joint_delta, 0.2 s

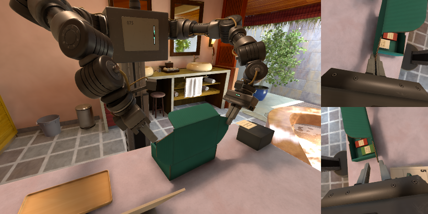R joints 95 25 -128 66 -31 38 -121, 653 -194 217, 0 52 -85, 100 -2 -1, 27. L joints 89 18 -124 58 -34 36 -124, 660 141 176, -1 -50 -87, -100 1 0, 2. Torso joints 868. Base. Camera 983 -332 455, -82 43 -39, 47 88 -1

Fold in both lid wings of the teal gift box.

R500496507500481488487500 L498501501500502501500498 T501 B500500500
